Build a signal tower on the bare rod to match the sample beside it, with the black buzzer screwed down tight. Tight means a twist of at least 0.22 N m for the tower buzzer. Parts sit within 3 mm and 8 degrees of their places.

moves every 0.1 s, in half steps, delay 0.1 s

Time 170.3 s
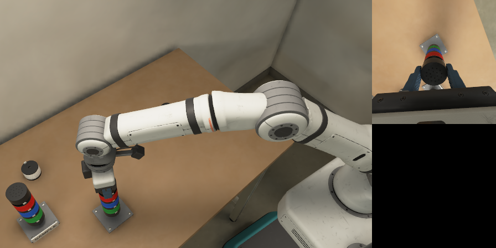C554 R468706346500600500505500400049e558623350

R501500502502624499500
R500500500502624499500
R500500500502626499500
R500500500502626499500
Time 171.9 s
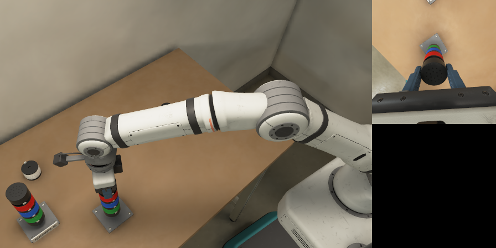C554 R468706346500600500477500597049e558623350

hold
R500500500500498500510
R500500500500488500500
R500500500500448500500
R500500500500406500500
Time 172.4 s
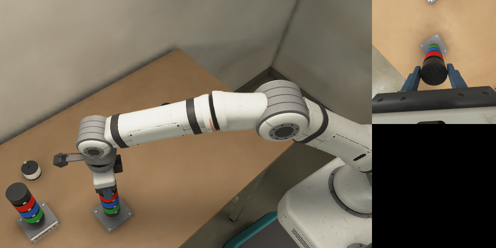C554 R468706346500600500463500593059e558623350

R500500500500382500500
R500500500500378500500
R500500500499378498500
R500500500499378498500
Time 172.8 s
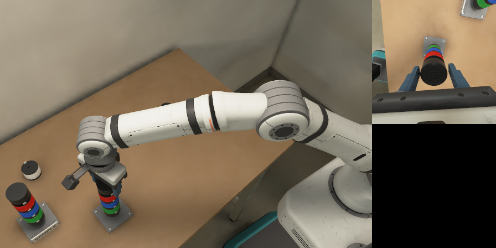C554 R468706346500600500403500525059e558623350

R500500500499376498500
R500498500500376500500
R500498500498378501500
R502498499498378501500
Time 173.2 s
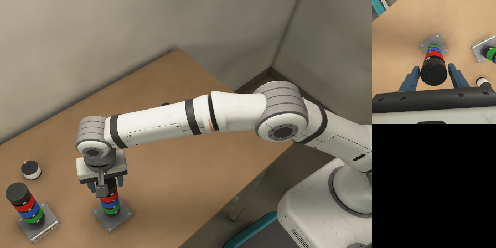C554 R468706346500600500412500452059e558623350

R501500502500378500500
R500500500500376500500
R500500500500376500500
R500500500500378500500
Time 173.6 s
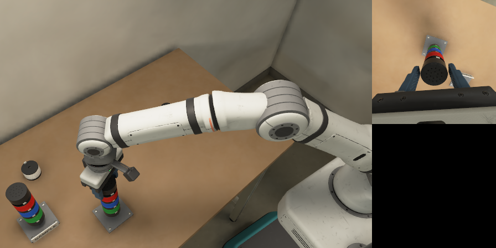C554 R468706346500600500479500402059e558623350

R500500500502378499500
R500500500502382499500
R500500500499400498500
R500498500499426498487
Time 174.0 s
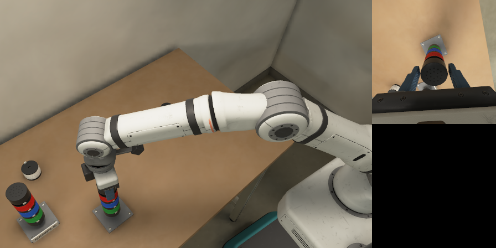C554 R468706346500600500555500417059e558623350

R500500500500462500500
R502500499501496502500
R501500502501544502500
R501500502500586500495
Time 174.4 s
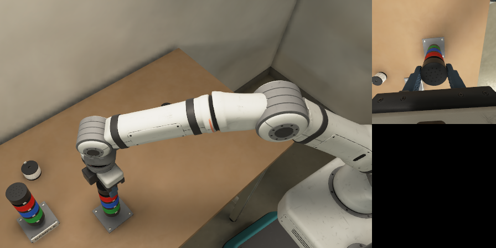C554 R468706346500600500554500416049e558623350

R501500502500608500500
R501500502500612500500
R501500502500612500500
R500500500500612500500
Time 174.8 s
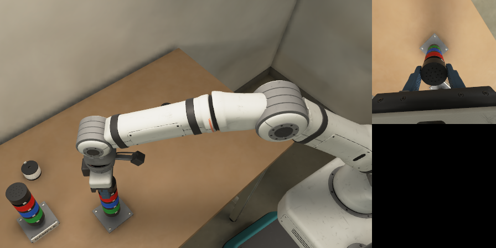C554 R468706346500600500489500401049e558623350

R500500500500612500500
R500500500500612500500
R500500500500612500500
R500500500502610499500
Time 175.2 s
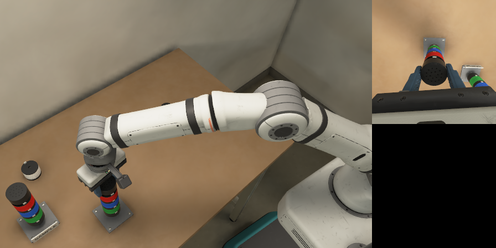C554 R468707346500600500422500438049e558623350

R500500500502610499500
R500500500502612499500
R500500500500612500500
R500500500500610500500
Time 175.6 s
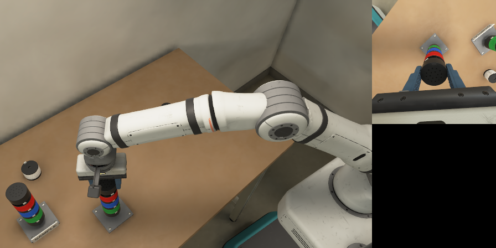C554 R468707346500600500400500509050e558623350

R500500500500594500496
R500500500502570499500
R500500500502540499494
hold
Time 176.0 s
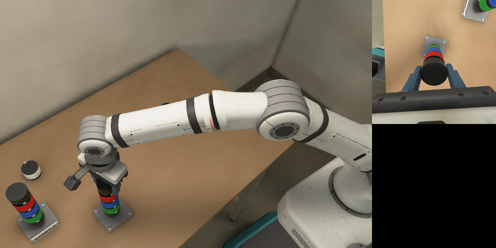C554 R468707346500600500416500555050e558623350

hold
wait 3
R500500500500502500510
hold
hold
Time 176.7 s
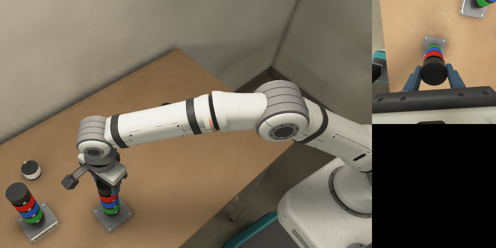C554 R468707346500600500417500556052e558623350

hold
hold
hold
R500486500500500500521
R500464500
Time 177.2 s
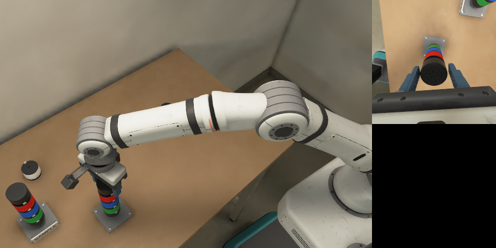C554 R468707346500600500417500556064e558623350

R504438500
R514422497
R532416497
R556424496
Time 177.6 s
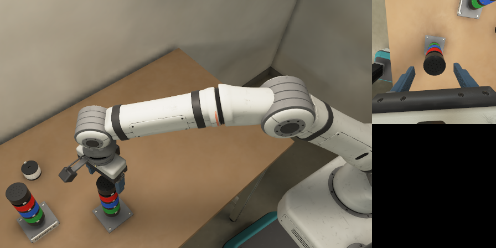C554 R470694346500600500417500556080e563616350

R566440498
R559456497
R539474498
R520486499
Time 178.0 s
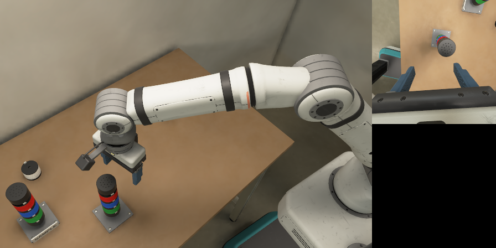C554 R482683346499600500417500556080e573603350

R509494500
hold
hold
hold
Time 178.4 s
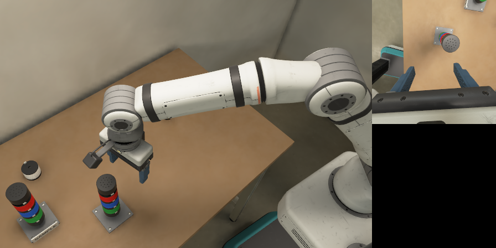C554 R483682346500600500417500556080e574602350

hold
hold
hold
hold
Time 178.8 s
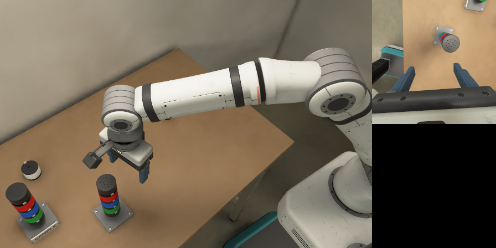C554 R483682346500600500417500556080e574602350

hold
hold
